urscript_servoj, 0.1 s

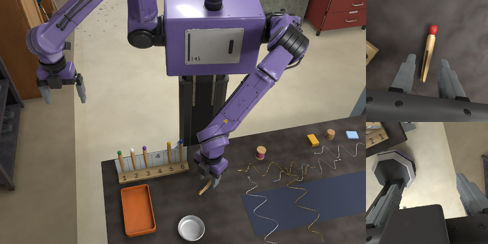R joints 169 -7 -46 114 36 -76 -30, 348 -474 264, 0 0 -100, 0 -100 0, 94. L joints 118 -10 39 75 -21 -64 26, 512 -38 38, 0 1 -100, 70 71 0, 38. Torso joints 777. Base. Camera 1120 -153 999, -67 3 -74, 5 100 0
servoj([2.9431, -0.1258, -0.8087, 1.9840, 0.6268, -1.3229, -0.5323]) # right
rq_move(0) # right
servoj([2.0636, -0.1735, 0.6889, 1.3142, -0.3637, -1.1122, 0.4558]) # left
rq_move(152) # left
set_torso([0.777])
set_base([0.000, 0.000, 0.0000])

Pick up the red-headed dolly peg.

servoj([2.0299, -0.1873, 0.6678, 1.3020, -0.3857, -1.0735, 0.4463]) # left
set_base([0.000, 0.000, 0.0002])
